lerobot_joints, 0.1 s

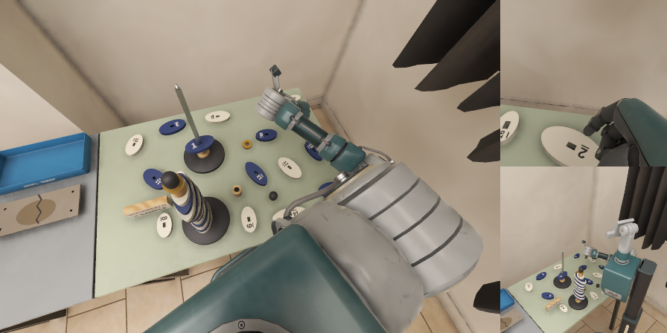R joints 3 43 -9 106 -2 -108 138, 437 -458 72, 40 -25 -88, -53 -85 0, 47, tips 15 4 124, 15 89 126, 7 44 74, -10 40 66, -22 39 59. Torso joints 713. Base. Head -34 63. Camera 104 -40 654, 37 -25 -89, -57 -82 0
{"j1.pos": 3.1, "j2.pos": 42.9, "j3.pos": -9.1, "j4.pos": 106.1, "j5.pos": -2.3, "j6.pos": -108.4, "j7.pos": 137.9, "grip.pos": 49, "thumb_x.pos": 15.0, "thumb_y.pos": 4.2, "thumb_z.pos": 124.4, "index_x.pos": 14.7, "index_y.pos": 89.0, "index_z.pos": 125.6, "middle_x.pos": 6.6, "middle_y.pos": 43.5, "middle_z.pos": 73.6, "ring_x.pos": -9.8, "ring_y.pos": 40.3, "ring_z.pos": 66.0, "little_x.pos": -21.7, "little_y.pos": 39.1, "little_z.pos": 59.4, "t1.pos": 713.5, "forward.pos": 0.0, "left.pos": 0.0, "turn_left.pos": 0.0, "pan.pos": -34.5, "tilt.pos": 63.1}

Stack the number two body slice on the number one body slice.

{"j1.pos": 3.9, "j2.pos": 41.9, "j3.pos": -6.9, "j4.pos": 99.5, "j5.pos": -2.8, "j6.pos": -106.8, "j7.pos": 139.7, "grip.pos": 49, "thumb_x.pos": 15.0, "thumb_y.pos": 3.9, "thumb_z.pos": 124.4, "index_x.pos": 14.8, "index_y.pos": 89.2, "index_z.pos": 125.6, "middle_x.pos": 6.6, "middle_y.pos": 43.5, "middle_z.pos": 73.7, "ring_x.pos": -9.9, "ring_y.pos": 40.8, "ring_z.pos": 65.2, "little_x.pos": -21.5, "little_y.pos": 39.1, "little_z.pos": 59.5, "t1.pos": 713.3, "forward.pos": 0.0, "left.pos": 0.0, "turn_left.pos": 0.0, "pan.pos": -34.4, "tilt.pos": 63.1}
